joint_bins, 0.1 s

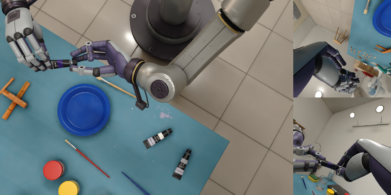R joints -3 57 84 -70 -61 35, 709 16 993, 36 79 -50, 35 38 86, 2, tips 17 39 137, 23 58 138, 5 57 138, -12 55 132. L joints 8 47 89 -116 -62 -72, 660 71 978, 67 -74 5, 60 58 55, 28, tips 16 -29 137, 24 -73 138, 6 -73 138, -11 -30 88. Camera 716 344 1683, -13 -10 -99, -61 79 0

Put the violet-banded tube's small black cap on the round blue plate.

128 128 128 128 128 128 0 128 126 129 128 130 129 128 128 128 128 128 128 128 128 128 128 128 129 44 128 128 128 128 128 128 128 128 128 128 128 128
